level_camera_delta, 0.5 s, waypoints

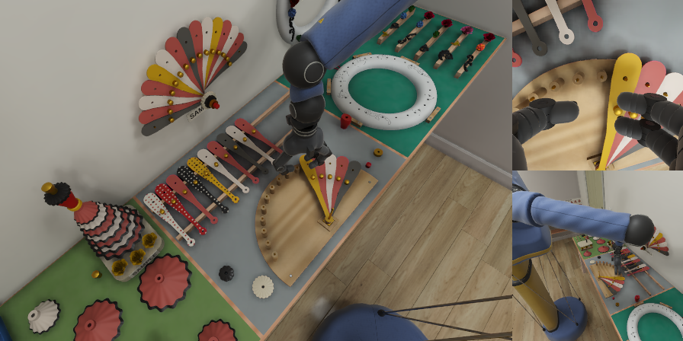R 78 744 447, 0 100 0, 93 0 35, 40, tips 0 -32 159, 15 30 160, -15 31 160. Base. Camera 1590, -6 86 51, 100 8 0

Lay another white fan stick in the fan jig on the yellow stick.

R379518600500463500501t500500500i500500500m500500500 B500500500
